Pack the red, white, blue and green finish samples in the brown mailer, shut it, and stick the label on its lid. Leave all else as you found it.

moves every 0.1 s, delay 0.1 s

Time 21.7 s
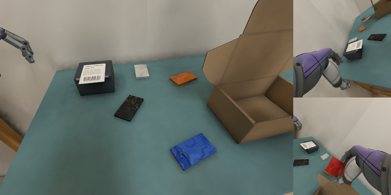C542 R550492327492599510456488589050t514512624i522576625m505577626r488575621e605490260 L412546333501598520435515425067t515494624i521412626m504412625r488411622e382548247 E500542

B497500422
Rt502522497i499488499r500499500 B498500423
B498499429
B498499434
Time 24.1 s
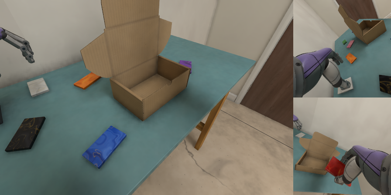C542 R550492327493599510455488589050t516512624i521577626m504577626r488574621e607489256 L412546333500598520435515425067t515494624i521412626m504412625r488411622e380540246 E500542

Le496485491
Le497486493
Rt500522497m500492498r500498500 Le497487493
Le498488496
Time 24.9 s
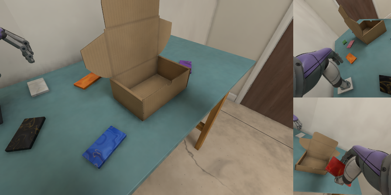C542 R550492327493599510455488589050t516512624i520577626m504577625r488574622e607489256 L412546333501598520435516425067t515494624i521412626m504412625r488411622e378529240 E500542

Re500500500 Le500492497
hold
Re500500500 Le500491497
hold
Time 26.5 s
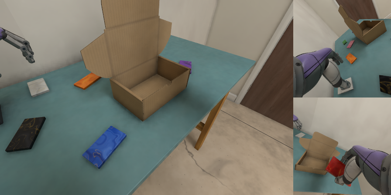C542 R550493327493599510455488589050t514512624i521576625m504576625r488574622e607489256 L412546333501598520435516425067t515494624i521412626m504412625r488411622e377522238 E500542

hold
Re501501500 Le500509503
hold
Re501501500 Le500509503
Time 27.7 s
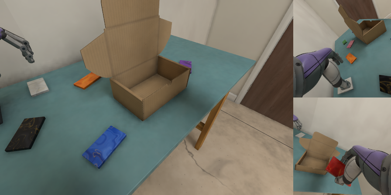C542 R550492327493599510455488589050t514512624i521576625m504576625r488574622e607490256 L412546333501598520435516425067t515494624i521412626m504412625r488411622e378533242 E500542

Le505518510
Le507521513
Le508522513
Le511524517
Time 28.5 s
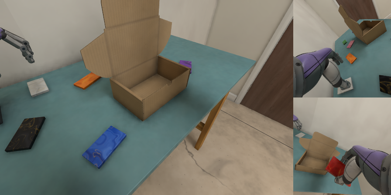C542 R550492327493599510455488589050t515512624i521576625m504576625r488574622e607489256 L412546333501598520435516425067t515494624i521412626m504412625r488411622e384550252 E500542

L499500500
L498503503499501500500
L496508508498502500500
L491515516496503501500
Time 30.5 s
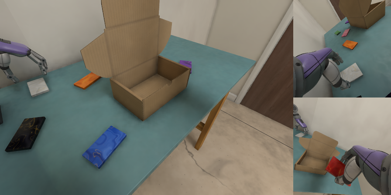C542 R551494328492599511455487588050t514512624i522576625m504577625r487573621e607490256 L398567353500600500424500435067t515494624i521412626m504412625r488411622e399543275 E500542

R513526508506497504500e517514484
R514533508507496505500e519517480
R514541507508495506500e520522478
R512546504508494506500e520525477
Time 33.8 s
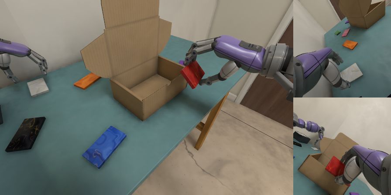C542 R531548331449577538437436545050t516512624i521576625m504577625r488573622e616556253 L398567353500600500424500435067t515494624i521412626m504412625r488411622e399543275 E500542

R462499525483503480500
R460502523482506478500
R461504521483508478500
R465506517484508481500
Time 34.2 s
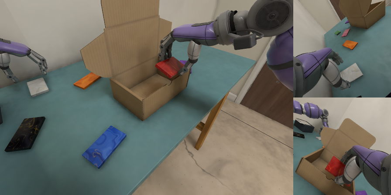C542 R517548341476595517426470560050t515512624i521576625m504577625r488572622e597548280 L398567353500600500424500435067t515494624i521412626m504412625r488411622e399543275 E500542

R471506513487507484500
R483503507493504490500
hold
hold
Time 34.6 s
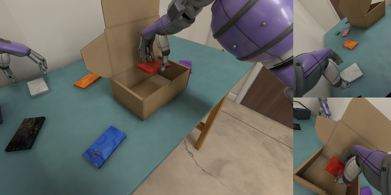C542 R506551346500600500429500570050t515512624i521576625m504577625r488572622e578538294 L399567353500600500424500435067t515494624i521412626m504412625r488411622e399543275 E500542

R501500500
R500501500
R501506500 L500502500
R502513499501500501500 L501505500
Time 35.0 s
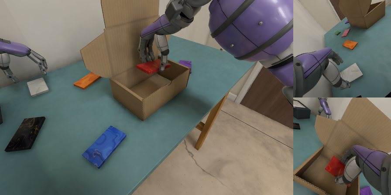C542 R505551346500600500429500570050t515512624i521576625m504577625r488572622e578538294 L398567353500600500424500435067t515494624i521412626m504412625r488411622e399543275 E500542

R501522499 L501510500
R500530500 L501514501
R499534500 L500516501
R500535500 L500515500
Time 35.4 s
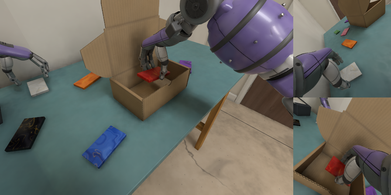C542 R506560346499600501429499570050t515512624i521576625m504577625r488572622e580544292 L399571353500600500424500435067t515494624i521412626m504412625r488411622e399545275 E500542

R501531500e505513494 L500513499
R500526500t500517498i499491499m500494499 L500510500t500496500i500502500m500503500r500503500
R500519500t500506500i500497500m500498500 L500508500t500490500i500507500m500508500r500508500
R500513500t500499500i500501500m500501500r500501500 L500506500t500487500i500511500m500512500r500512500
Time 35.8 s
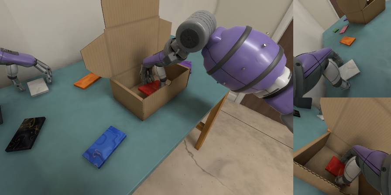C542 R506573346499600501429499570050t515512624i521577625m504577625r488572622e582550290 L399576353500600500424500435066t515494624i521412626m504412625r488412622e399548274 E500542

R500507500t500499500m500501500r500502500 L500503500t500495500i500511500m500511500r500511500
Rt500498500i500502500m500503500r500503500 Lt500502500i500505500m499500500r500505500
Rt500498500i500502500m500503500r500504500 Lt500493499i500502499m500500499r500501500
Rt500495500i500507500m500507500r500510501 Lt500482498i500504499m500501499r500501500
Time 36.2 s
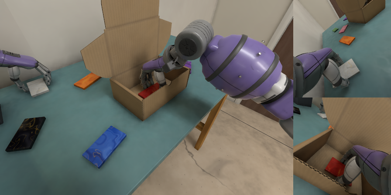C542 R506576346499600501429498570054t515510625i521578625m504578625r488572621e582552289 L399578354500600500424500435052t515489624i521421626m504421626r488423622e399549274 E500542

Rt500494500i500510500m500509500r500513501 Lt501476497i500508499m501505499
Rt500497500i500508500r500517500 Lt501479497
Rr500509500 Lt500479497i500511499m500507499r500503499
R500499500r500503500 L501500500
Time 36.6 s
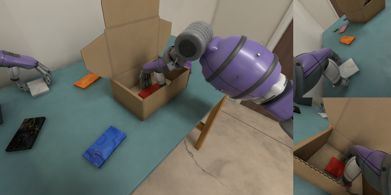C542 R506577346499600501429499570068t515505625i521587626m504587625r488586622e582552289 L399578353500600500424500435050t516485624i521420625m504420625r487421622e399549274 E500542

R500494500 L501496500
R500486500 L500490500
R500478500 L501481498
R500472500 L505477493500499500500
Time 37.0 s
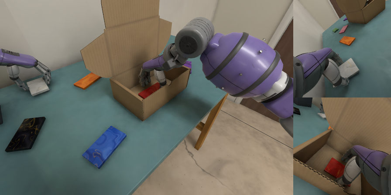C542 R506574346499600501429499570069t515505625i521588625m504588625r488589622e582551289 L399576353500600500424500435050t516485624i521420625m504420625r487421621e399548274 E500542

R502469499 L512480483500496500500
R503470498499501501500 L520487473500493499500
R508471496499502502500 L526491465500492499500
R513474492499502503500 L529493461500492499500
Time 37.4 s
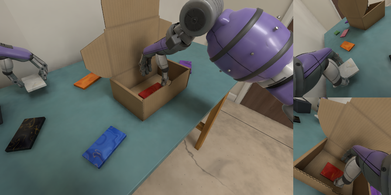C542 R506563345499600501429499570069t515505625i521588625m504588625r488589622e581545291 L403568348500600500426500432050t516485624i521420625m504420625r487422621e394551267 E500542

R524476486499504505500 L531494459500491499500e479508460
R534481481499507506500 L530494460500491498500
R542489477498508508500e541502473 L527494464500492498500
R546498475498508509500e546506464 L523495469500494499500
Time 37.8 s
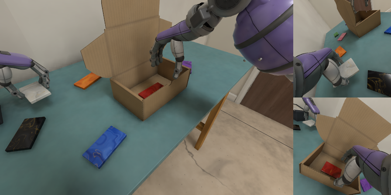C542 R516551340492600500434495575069t515505625i521588625m504588625r488589622e590543287 L417565330500600501437501422050t516485624i521420625m504420625r487422621e386555251 E500542

R548508476498508509500e546509456 L517497477500495499500
R546517479498507508500 L511498486500497499500
R539525489498507507500 L504499494
R533529498497507507500
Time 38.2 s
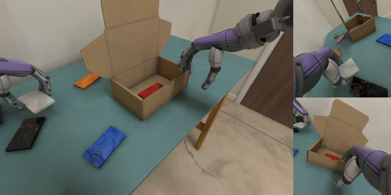C542 R533553331480598499443489582069t515505625i521588625m504588625r488589622e609546269 L424564320501600502443502418050t516485624i521420625m504420625r487422621e382554243 E500542

R522522504498505506500
R514514506499504505500 L500500501
R506506504
hold
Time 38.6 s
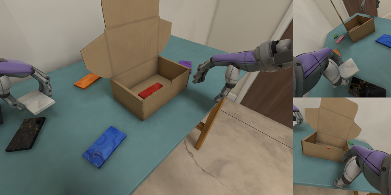C542 R545563331470595499453486587069t515505625i521588625m504588625r488589622e616549257 L424564319501600502443502418050t516485624i521420625m504420625r487422621e382554243 E500542

hold
hold
R500497500 L500497500
R500493500e498497501 L500492500e499492499
R500487500e497493501 L500487500e499485498
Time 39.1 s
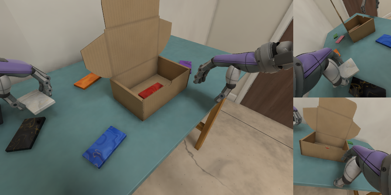C542 R546563331470595499453486587069t515505625i521588625m504588625r488589622e616549257 L424563319501600502443502418050t516485624i521420625m504420625r487422621e382554243 E500542

R500482500e497488500 L500482500e500481498
R500479500e497485500 L500479500e501480499
R500475500e496483501 L500475500e501477500
R500471500e496481502 L500472500e501476502
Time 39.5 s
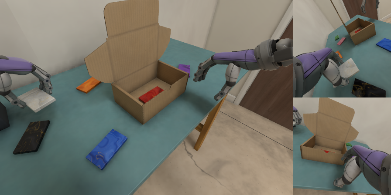C542 R546563332469595499453486587069t515505625i521588625m504588625r488589622e615551259 L424563321501600502443502418050t516485624i521420625m504420625r487422621e382553244 E500542

R500473500e497480502 L500472500501500500500e501477501
R500476500e498481500 L500476500e501479500
R500478500501500500500e498482499 L500478500t499479496m500508498r501502500e501479500
R500478500e498482499 L500478500e501479500
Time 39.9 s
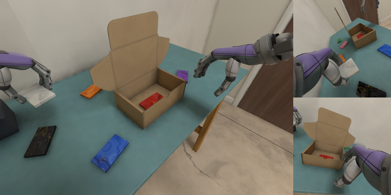C542 R546560334469595499453486587069t515505625i521588625m504588625r488589622e613552262 L424560323501600503443503418050t516485624i521420625m504420625r487422621e382552247 E500542

R500479500e498481499 L500478500e501479499
R500478500e497480499 L500478500e501479499
R500477500e497479499 L500477500e502478499
R500476500e497478499 L500476500e502477499
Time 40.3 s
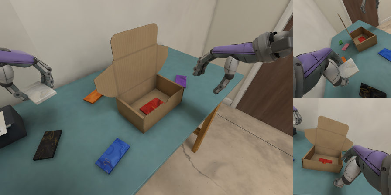C542 R546560337469595500453485587069t515505625i521588625m504588625r488589622e612553264 L424560325501600503443503418050t514485624i521420625m504420625r488421621e383552249 E500542

R500477500e497478498 L500477500e501477498
R500477500e497477498 L500477499501500500500e502477498
R500477500e497477497 L500477499e502478497
R500477500501500500500e497477496 L500476500e502476498
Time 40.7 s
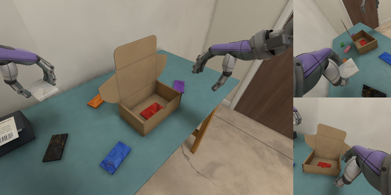C542 R546560340469595500453485587069t515505625i521588625m504588625r488589622e611554267 L424560329501600503443503418050t514485624i521420625m504420625r488421621e384553252 E500542

R500478500e497478496 L500478500e503477498
R500481499e496479496 L501480500e503479497
R500479499e495478496 L500479500t501479496r500502500e504478497
R500481500e494479495 L500481500e504478496
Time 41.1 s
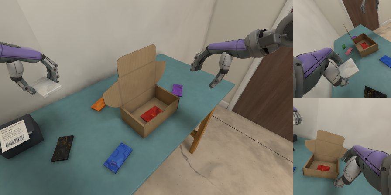C542 R546561344469595500453485587069t515505625i521588625m504588625r488589622e609553269 L424561333502600503443504418050t514485624i521420625m504420625r488421621e385552255 E500542

R500480500e494478495 L500481500e505478496
R500480500e492478495 L500480500e506479496
R500485500e491480493 L500484500e507480496
R500492500499501500500e490483493 L500491500499500500500e508483495
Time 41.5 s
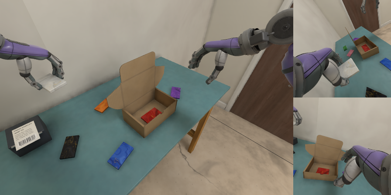C542 R546562352469595501453484587069t515505625i521588625m504588625r488589622e607556275 L424563341502600504443504418050t515485624i521420625m504420625r488421621e387554262 E500542

R500498501498501500500e492491495 Le507490497
R500503501498500500500e494499500 L500503501499500500500
R500505501
hold
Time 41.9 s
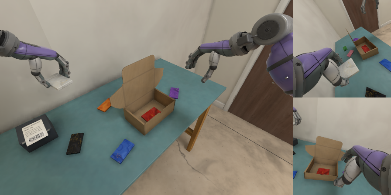C542 R546567360469595499454486588069t515505625i521588625m504588625r488589622e603558280 L424567348502600502443503418050t515485624i521420625m504420625r488421621e390556268 E500542

L500495499t502479496i499512498
hold
hold
B500499501
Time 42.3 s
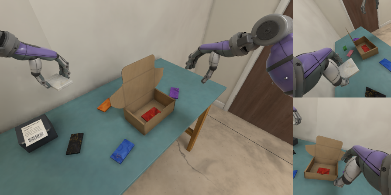C542 R546567359469595498454487588069t515505625i521588625m504588625r488589622e603558280 L424567348502600502443502418050t515485624i521420625m504420625r488421621e390556267 E500542

B501497503
B502494506
B503492509
B504489511
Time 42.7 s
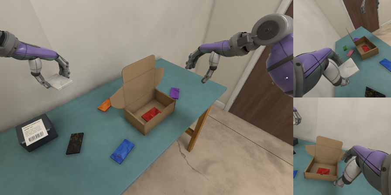C542 R546567359469595498454487588069t515505625i521588625m504588625r488589622e603558280 L424567348502600502443503418050t516485624i521420625m504420625r488422621e390556267 E500542

B505487514
B505485516
B506482519
B507480521
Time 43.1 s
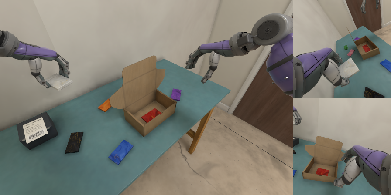C542 R546567359469595498454487588069t515505625i521588625m504588625r488589622e604558281 L424567348502600502443503418050t516485624i521420625m504420625r488422621e390556267 E500542

L501499500499500501500 B508478523
L501499501 B508476525
B509473528
B510472529
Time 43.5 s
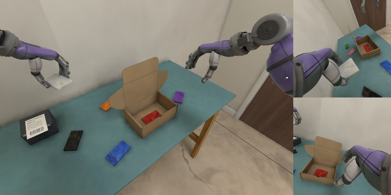C542 R546567359469595498454487588069t515505625i521588625m504588625r488589622e603558280 L424567348501600501443502418050t516485624i521420625m504420625r488422621e390556268 E500542

B510471531
B511469533
B512467535
B512466535
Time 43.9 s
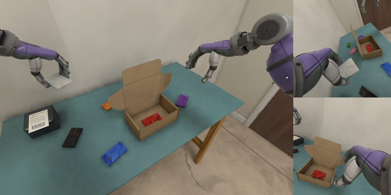C542 R546567359469595498454487588069t515505625i521588625m504588625r488589622e603558280 L424567348501600501443502418050t516485624i521420625m504420625r488422621e390556268 E500542

B513465537
Lt500479496i500511499m501508498 B514464539
B514463539
B514461541
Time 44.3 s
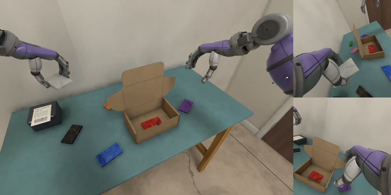C542 R546567359469595498454487588069t515505625i521588625m504588625r488589622e603558280 L424567348501600501443502418050t516485624i521420625m504420625r488422621e390556268 E500542

B514462540
B514461542
B514460542
B515460542
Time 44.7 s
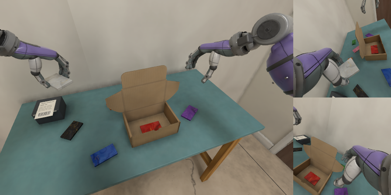C542 R546567359469595498454487588069t515505625i521588625m504588625r488589622e603558280 L424567348501600501443502418050t516485624i521420625m504420625r488422621e390556268 E500542

B515460542
B515460543
B514460542
B514460542
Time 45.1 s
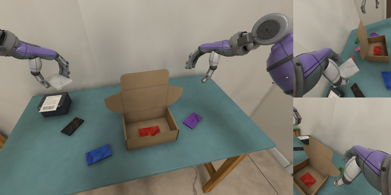C542 R546567359469595498454487588069t515505625i521588625m504588625r488589622e604558283 L424567348501600501443502418050t516485624i521420625m504420625r488422621e391556267 E500542

B514461541
B514462540
B514463539
B514463539
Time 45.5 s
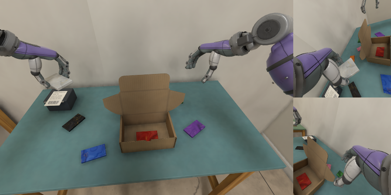C542 R546567359469595498454487588069t515505625i521588625m504588625r488589622e603558280 L424567348501600501443502418050t516485624i521420625m504420625r488422621e390556268 E500542

B513465538
B512467535
B512467534
B511469532
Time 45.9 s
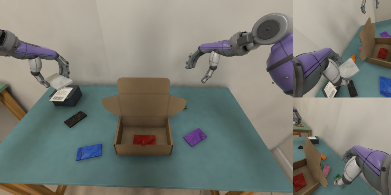C542 R546567359469595498454487588069t515505625i521588625m504588625r488589622e603558280 L424567348501600501443502418050t516485624i521420625m504420625r488422621e390556268 E500542

B510471531
B510472530
B509474528
B508477525
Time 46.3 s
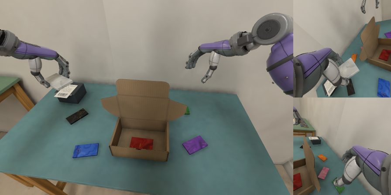C542 R546567359469595498454487588069t515505625i521588625m504588625r488589622e603558280 L424567348501600501443502418050t516485624i521420625m504420625r488422621e390556268 E500542

B508478522
B507480521
B506483518
B505485516
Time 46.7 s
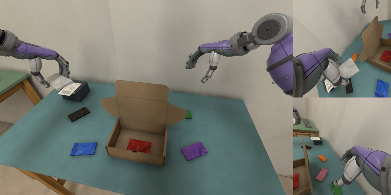C542 R546567359469595498454487588069t515505625i521588625m504588625r488589622e603558280 L424567348501600501443502418050t516485624i521420625m504420625r488422621e390556268 E500542

B504487513
B503490511
Lt499479496m500508498 B503492509
B502494506
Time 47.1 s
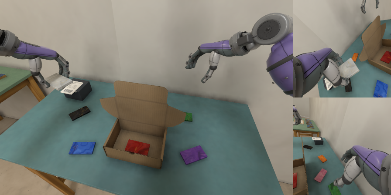C542 R546567359469595498454487588069t515505625i521588625m504588625r488589622e603558281 L424567348501600501443502418050t516485624i521420625m504420625r488422621e390556267 E500542

hold
hold
hold
hold
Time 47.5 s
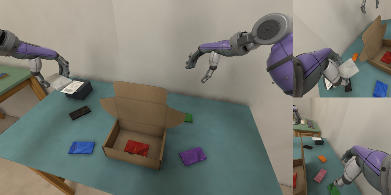C542 R546567359469595498454486588069t515505625i521588625m504588625r488589622e603558280 L424567348501600501443501418050t515485624i521420625m504420625r488422621e390556268 E500542

hold
hold
R500505501500501499500 L505503497
R500511503500503499500 L511508494500499500500
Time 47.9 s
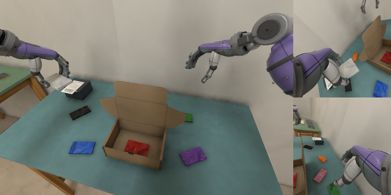C542 R546567359469595498454486588069t515505625i521588625m504588625r488589622e603558280 L424567348501600501443502418050t515485624i521420625m504420625r488422621e390556268 E500542

R501522505499506498500 L520515489500498500500
R503532508499508496500 L529521485500498500500
R503540510499510495500 L535526482500497500500
R503545512498513494500 L540529480500496500500
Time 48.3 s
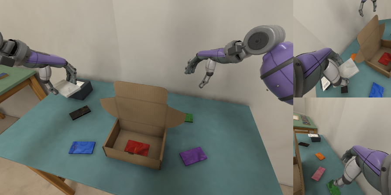C542 R546574361472596499459489590069t515505625i521588625m504588625r488589622e603561279 L431572344501600501445502417050t515485624i521420625m504420625r488422621e389559265 E500542

R503548513498514494500 L541530479500496500500
R503547513499513494500 L541530479499496500500
R503547513499513493500 L541530480499494499500
R503547513498514493500 L541529481500493500500
